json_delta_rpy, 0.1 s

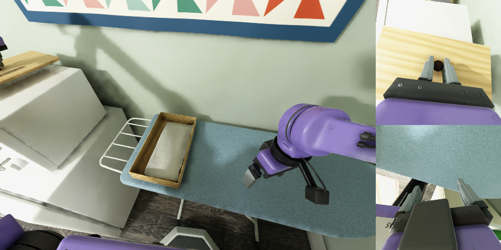R 307 -188 1011, 0 0 -100, 39 -92 0, 92. L 526 712 1191, 20 64 -74, 96 -29 0, 25. Base. Camera 129 9 1402, 66 7 -74, 10 -99 0

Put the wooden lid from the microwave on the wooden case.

{"left": {"position": {"x": -2.3, "y": -18.2, "z": 0.0}, "grip": 0.00}}
